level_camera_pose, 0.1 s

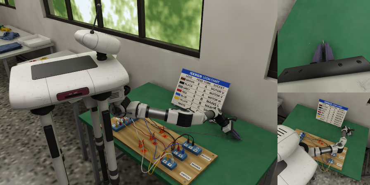R 607 1058 1275, 67 71 -24, -35 1 -94, 12. Base. Camera 1080, -2 48 88, 100 5 0
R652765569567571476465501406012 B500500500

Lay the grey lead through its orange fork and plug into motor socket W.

R651763569567571476465501406000
